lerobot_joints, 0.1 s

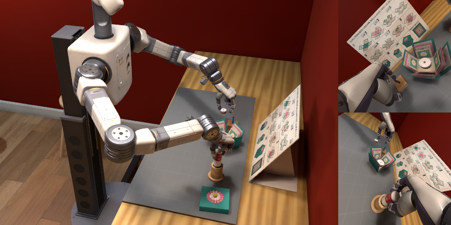R joints 73 52 -82 94 94 -50 -23, 577 -180 135, 0 2 -100, 50 86 1, 25, tips 15 26 124, 24 65 126, 6 66 125, -10 43 57, -21 41 52. L joints 42 44 -47 111 39 -75 36, 560 182 116, 0 0 -100, -97 25 0, 24, tips 15 -20 124, 16 -74 125, 6 -43 74, -10 -40 66, -21 -39 59. Torso joints 717. Base. Camera 676 -1386 1123, -20 81 -55, 97 25 1
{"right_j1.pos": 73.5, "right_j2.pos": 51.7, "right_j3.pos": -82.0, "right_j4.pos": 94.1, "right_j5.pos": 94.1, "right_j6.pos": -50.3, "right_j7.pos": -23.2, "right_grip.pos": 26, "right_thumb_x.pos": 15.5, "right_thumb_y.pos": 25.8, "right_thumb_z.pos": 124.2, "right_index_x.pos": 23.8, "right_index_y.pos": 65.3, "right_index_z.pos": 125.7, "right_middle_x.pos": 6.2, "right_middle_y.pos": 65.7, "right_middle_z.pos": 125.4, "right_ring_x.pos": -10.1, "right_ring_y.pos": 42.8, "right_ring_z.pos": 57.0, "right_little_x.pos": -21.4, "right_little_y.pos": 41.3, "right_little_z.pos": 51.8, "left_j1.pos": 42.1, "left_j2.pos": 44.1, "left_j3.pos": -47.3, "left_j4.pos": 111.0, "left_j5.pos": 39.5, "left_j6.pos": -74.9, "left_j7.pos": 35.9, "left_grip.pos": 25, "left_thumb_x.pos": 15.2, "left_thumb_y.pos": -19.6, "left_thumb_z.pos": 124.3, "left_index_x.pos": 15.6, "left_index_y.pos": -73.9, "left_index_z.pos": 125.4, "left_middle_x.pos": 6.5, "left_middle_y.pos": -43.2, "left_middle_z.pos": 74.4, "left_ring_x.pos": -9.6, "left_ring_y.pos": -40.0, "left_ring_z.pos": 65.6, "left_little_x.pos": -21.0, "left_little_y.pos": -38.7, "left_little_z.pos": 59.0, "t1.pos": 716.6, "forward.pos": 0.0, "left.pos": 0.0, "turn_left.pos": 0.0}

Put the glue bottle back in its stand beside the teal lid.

{"right_j1.pos": 73.5, "right_j2.pos": 51.7, "right_j3.pos": -82.0, "right_j4.pos": 94.1, "right_j5.pos": 94.1, "right_j6.pos": -50.4, "right_j7.pos": -23.2, "right_grip.pos": 9, "right_thumb_x.pos": 16.1, "right_thumb_y.pos": 34.0, "right_thumb_z.pos": 122.3, "right_index_x.pos": 23.0, "right_index_y.pos": 60.3, "right_index_z.pos": 123.6, "right_middle_x.pos": 6.2, "right_middle_y.pos": 62.6, "right_middle_z.pos": 124.3, "right_ring_x.pos": -10.2, "right_ring_y.pos": 42.9, "right_ring_z.pos": 56.9, "right_little_x.pos": -21.5, "right_little_y.pos": 41.8, "right_little_z.pos": 51.1, "left_j1.pos": 38.8, "left_j2.pos": 53.1, "left_j3.pos": -44.1, "left_j4.pos": 110.6, "left_j5.pos": 48.6, "left_j6.pos": -66.7, "left_j7.pos": 25.6, "left_grip.pos": 26, "left_thumb_x.pos": 15.3, "left_thumb_y.pos": -18.8, "left_thumb_z.pos": 124.5, "left_index_x.pos": 15.6, "left_index_y.pos": -74.3, "left_index_z.pos": 125.5, "left_middle_x.pos": 6.5, "left_middle_y.pos": -43.3, "left_middle_z.pos": 73.8, "left_ring_x.pos": -9.6, "left_ring_y.pos": -40.1, "left_ring_z.pos": 66.0, "left_little_x.pos": -21.1, "left_little_y.pos": -38.9, "left_little_z.pos": 59.9, "t1.pos": 716.6, "forward.pos": 0.0, "left.pos": -0.1, "turn_left.pos": 0.0}
